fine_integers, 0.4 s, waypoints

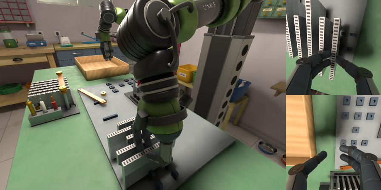R 556 -313 169, 0 0 -100, -12 99 0, 28, tips 0 -23 145, 12 22 146, -12 23 147. L 683 319 103, 0 -21 -98, -1 98 -21, 7, tips 0 12 145, 12 -12 146, -12 -12 146. Base. Camera 804 479 348, -48 -74 -47, -85 53 2
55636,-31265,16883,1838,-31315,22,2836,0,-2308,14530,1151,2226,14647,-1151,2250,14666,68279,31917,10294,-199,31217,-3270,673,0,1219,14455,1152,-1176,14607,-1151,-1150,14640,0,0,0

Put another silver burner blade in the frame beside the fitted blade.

55612,-31263,16890,1838,-31317,18,2818,0,-2233,14555,1151,2232,14641,-1152,2278,14661,67539,31177,17842,-187,31209,-3275,0,0,-101,13900,1151,-194,14225,-1152,-44,14134,0,-3,-3
